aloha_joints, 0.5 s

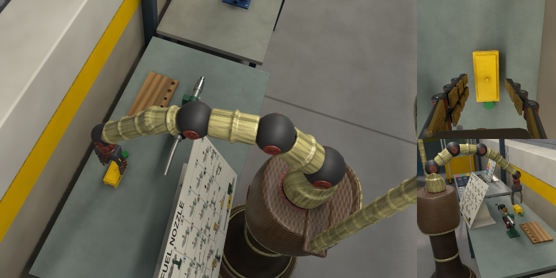R joints 0 56 31 48 0 45 -85, 772 6 104, 0 0 -100, 100 -8 0, 70. Torso joints 425. Base. Camera 376 526 1556, 2 -46 -89, -97 -23 9
[-0.007, 0.984, 0.539, 0.830, -0.002, 0.779, -1.487, 0.53, 0.425, 0.000, 0.000, 0.000]

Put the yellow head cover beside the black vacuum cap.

[-0.006, 1.038, 0.530, 0.797, -0.002, 0.767, -1.488, 0.53, 0.424, 0.000, 0.000, 0.000]
